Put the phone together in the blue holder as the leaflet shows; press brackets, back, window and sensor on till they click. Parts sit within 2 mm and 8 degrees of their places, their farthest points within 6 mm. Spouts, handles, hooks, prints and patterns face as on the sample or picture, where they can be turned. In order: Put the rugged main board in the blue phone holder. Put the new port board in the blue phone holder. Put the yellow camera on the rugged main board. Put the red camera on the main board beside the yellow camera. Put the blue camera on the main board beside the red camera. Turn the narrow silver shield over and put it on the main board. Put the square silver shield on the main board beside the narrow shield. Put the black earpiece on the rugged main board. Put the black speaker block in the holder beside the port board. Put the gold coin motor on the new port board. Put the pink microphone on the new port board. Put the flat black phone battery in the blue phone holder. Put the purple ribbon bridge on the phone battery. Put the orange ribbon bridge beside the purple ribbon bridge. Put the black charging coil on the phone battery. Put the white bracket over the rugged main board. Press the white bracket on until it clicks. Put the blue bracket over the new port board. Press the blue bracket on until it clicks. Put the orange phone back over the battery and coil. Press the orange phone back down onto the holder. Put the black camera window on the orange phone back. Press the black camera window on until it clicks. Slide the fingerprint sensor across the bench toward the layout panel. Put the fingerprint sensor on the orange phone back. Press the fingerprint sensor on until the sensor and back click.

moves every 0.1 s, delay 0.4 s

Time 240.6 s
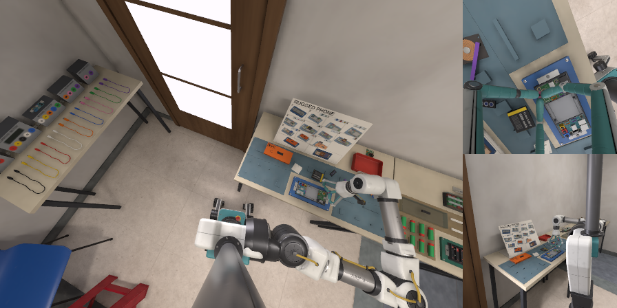C569 R637728276501600500401501486006t500491667i508504667m491505667e637659187

R499501499
hold
hold
hold
hold
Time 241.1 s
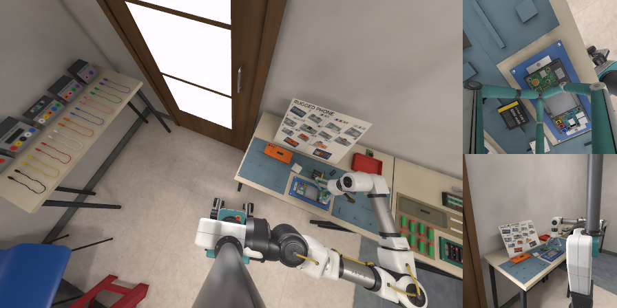C569 R631732279500600500401500490006t500491667i508504667m491505667e638659190

hold
hold
R500499500
R501499500
hold
hold
R499499499
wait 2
R499502499
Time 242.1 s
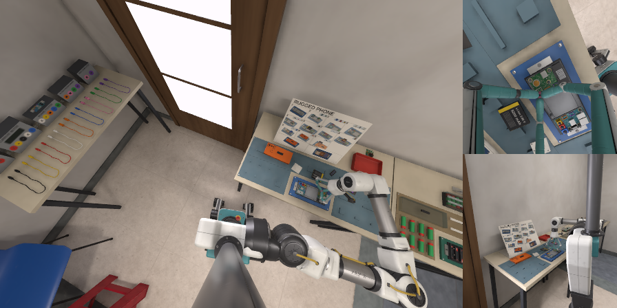C569 R632732279500600500401500490006t500491667i508504667m491505667e638659190

R499505499
R499507499
R499507500
R499506500
R499504500
R499502499
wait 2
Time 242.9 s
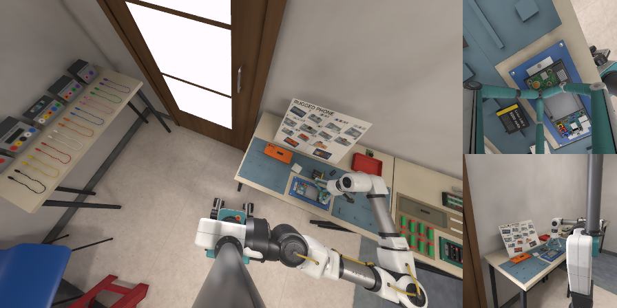C569 R632735279500600499401500490006t500491667i508504667m491505667e638659190

R499499499t500501500i500499500m501499499
Rt500500501i500500501m501500500
Rt500499500i501501500m499501500
R499498499t500498500i502501500m498501500
R499496499
R499494499
R498492500t500499500
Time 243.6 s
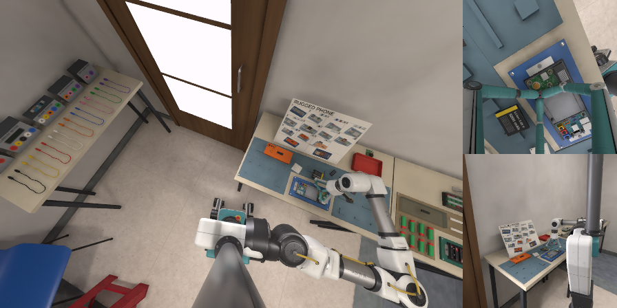C569 R632736279500600500401500490006t500491667i508505668m491505668e638659190

R498492500
Rt500499501
R499496499
hold
hold
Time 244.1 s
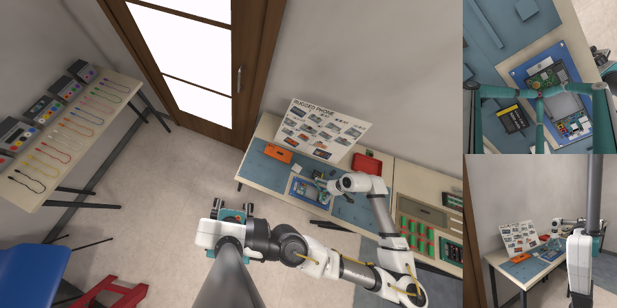C569 R632734279500600500401500490011t500489667i510506668m489506668e638659190

hold
Rt500503500i497499500m503499500
Rt500505500i496498500m505498500
Rt500505500i496498500m504498500
Rt500505500i496497500m504497500
Rt500505500i496497500m504497500
Rt500502499i498499499m502499499
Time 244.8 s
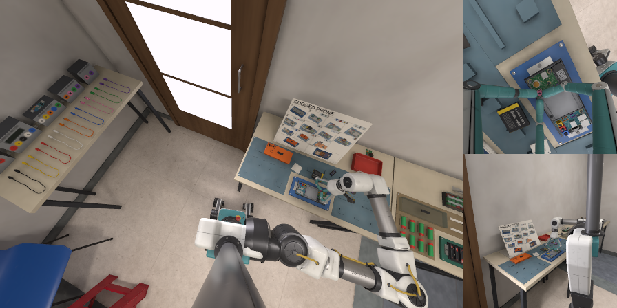C569 R632733279500600500401500490010t500489668i509505667m490506668e638659190

Rt500504497i496498497m504498497
R499501499
R499504499m504497498
R499507499
R499509499
R499509500
R499508500t500504498i494497497m506497497
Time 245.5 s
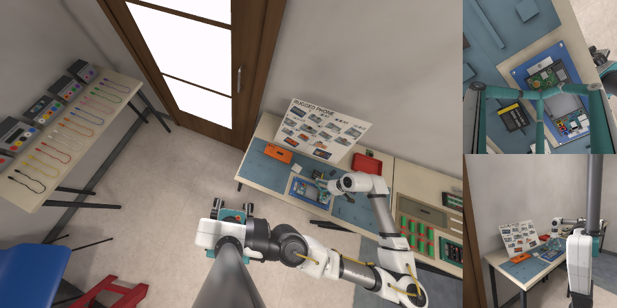C569 R632734279500600500401500490000t500495668i505503668m494503668e638659190

R499508499t500507497i491495495m509495495
Rt500508496i489494494m511494494
Rt500508497
Rm510493495
hold
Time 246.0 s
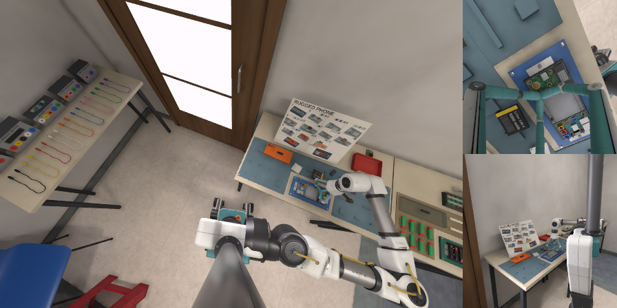C569 R632736279500600500401500490000t500496666i506503667m495503667e639659191

hold
R500499499t500504498i491495496m507495496
R499490499t500492502i503502500m495501500
R499475499t500479504i516510503m482509503e499504498
R499460499t500479504i521513503m478512503
R498459499t500483502
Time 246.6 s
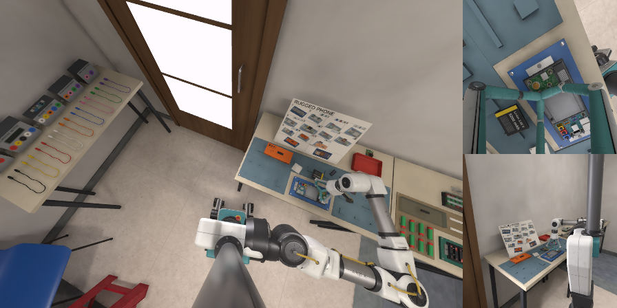C569 R633736279500600500401500490000t500497665i506503666m495504666e639659190

R498467499
R498480499
hold
hold
hold
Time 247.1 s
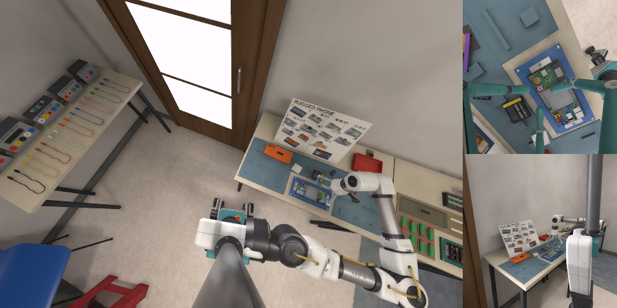C569 R632725278500600500401500490046t500471669i526515669m474515669e638659190

hold
Rt500506506i492495505m508496505
hold
Rt500506506i492495505m508496505
Rt500506506i492495505m508495505
Rt500503506i492495505m508495505
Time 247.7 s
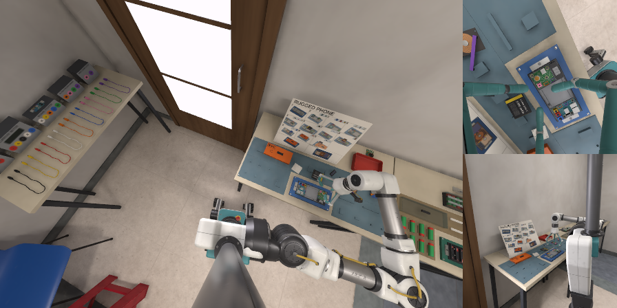C569 R632722278500600500401500490049t500469669i527515669m473515669e638659190

Rt500498506i492495504m508495504
Rt500493506i491495504m508495504
Rt500492506i491495504m509495504
Rt500492505i491495503m509495503
Rt500491505i496498504m505497504
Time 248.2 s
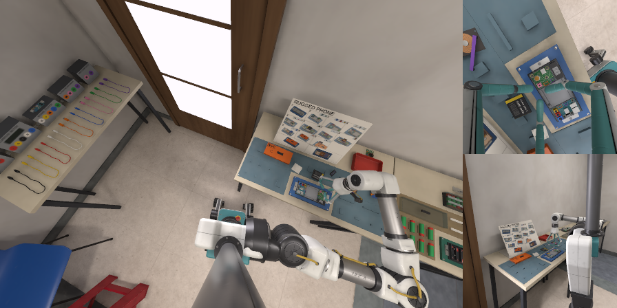C569 R632722278500600500401500490023t500479681i514508679m486508678e638658190

Rt500491505i499501505m502500505
Rt500491504i501502505m500501505
Rt500491504i503503505m497503505
Rt500491503i505504505m495503505
R499495499t500491503i506504505m494503505
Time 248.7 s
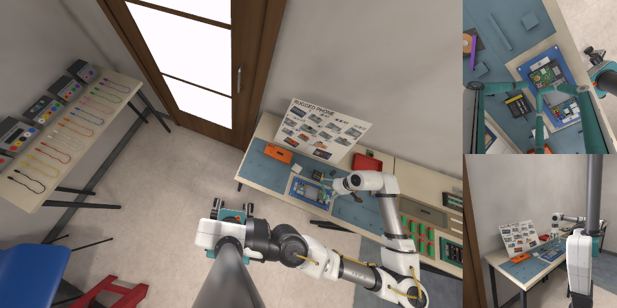C569 R632722278500600500401500490017t500466690i504501686m495502686e638658190

R499488500t500491503i506503505m494503505
R499484503501496500500t500492502i505503504m495503504
R499485508501488501500
R498491514502478502500
R499497521503468503500
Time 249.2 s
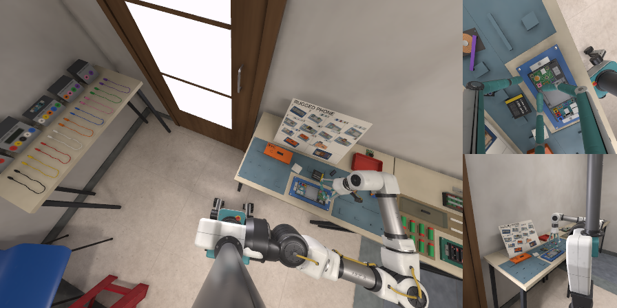C569 R632722278500600500401500490037t500450697i511506695m490506695e638658190

R499501525504461503500e505497518
R499503528504458504500e505498520
R499504528505457503500
R500504528505457503500
R499505525505461502500
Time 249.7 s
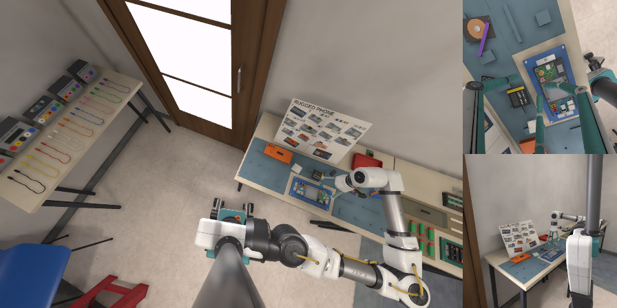C569 R632718282498600501404499471050t500442699i516509699m484509699e640657193

R499506521505468502500
R498508515504478501500
R498511508503487501500
R498511503
hold
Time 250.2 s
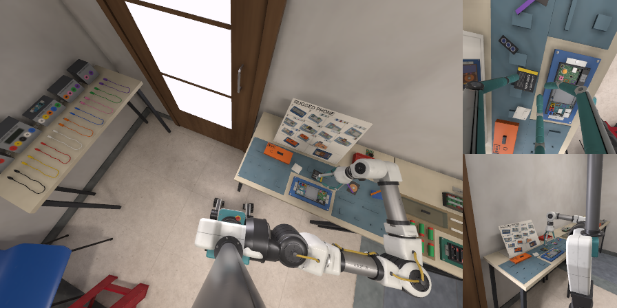C569 R632720294492600504437498423050t500442699i516509699m484509699e642655202

hold
hold
hold
hold
hold
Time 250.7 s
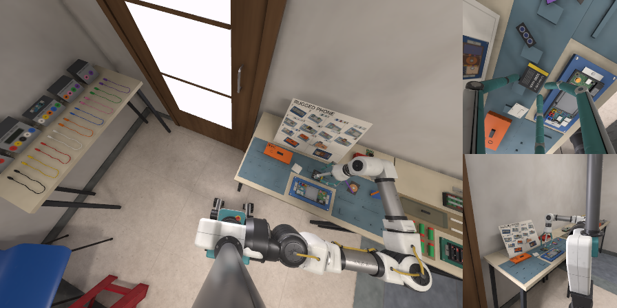C569 R631724298489599506453500412050t500442699i516509699m484509699e643654204

hold
R497503499
R496508499
R496513499499501499500
R496515499
R496514500
R497511500500500500500
R498507500
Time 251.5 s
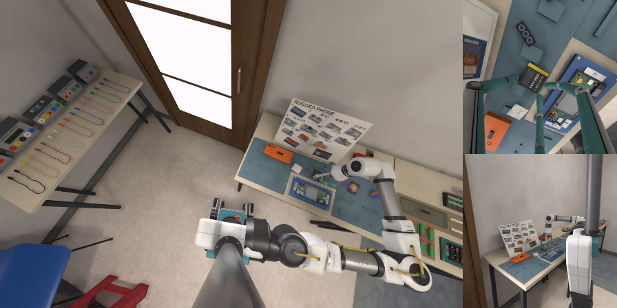C569 R631726298489599506453500412050t500442699i516509699m484509699e643654204

hold
hold
hold
Rt500514500
hold
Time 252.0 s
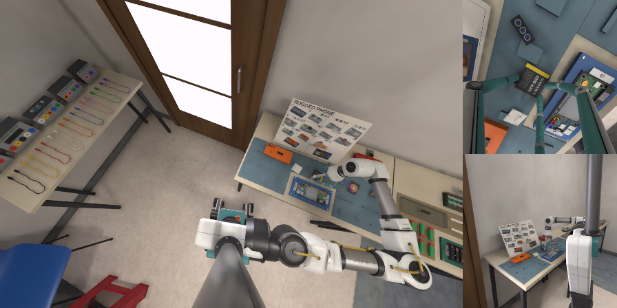C569 R630731298490599505453500412050t500442699i516509699m484509699e643654205

Rt500516499i500499500
Rt500516499i500497500m501497500
Rt500514499i499495500m501495500
Ri499493500m501493500
Ri499490499m501490499
